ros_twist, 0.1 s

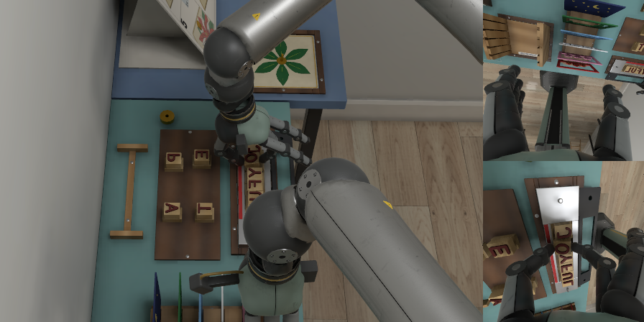R 451 -405 40, -21 0 -98, -97 7 21, 24, tips 0 -23 145, 23 96 134, 0 19 145, -23 97 134. L 485 -28 250, 0 0 -100, 0 -100 0, 126, tips 0 76 145, 23 -74 147, 0 -74 147, -23 -74 147. Base. Camera 597 361 1214, -9 -54 -84, -99 9 5

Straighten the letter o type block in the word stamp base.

right_twist: {linear: {x: -0.010, y: 0.007, z: 0.015}, angular: {x: -0.03, y: -0.50, z: 0.00}}
right_gripper: {position: 0.008}
right_thumb: {thumb_x: 0.000, thumb_y: 0.011, thumb_z: -0.005}
right_index: {index_x: 0.000, index_y: -0.014, index_z: 0.014}
right_middle: {middle_x: 0.000, middle_y: -0.019, middle_z: -0.009}
right_ring: {ring_x: 0.000, ring_y: -0.010, ring_z: 0.005}
left_twist: {linear: {x: -0.003, y: -0.002, z: 0.001}, angular: {x: 0.00, y: 0.00, z: 0.00}}
left_gripper: {position: 0.126}
left_thumb: {thumb_x: 0.000, thumb_y: 0.000, thumb_z: 0.000}
left_index: {index_x: 0.000, index_y: 0.000, index_z: 0.000}
left_middle: {middle_x: 0.000, middle_y: 0.000, middle_z: 0.000}
left_ring: {ring_x: 0.000, ring_y: 0.000, ring_z: 0.000}
cmd_vel: {linear: {x: 0.000, y: 0.000}, angular: {z: 0.00}}
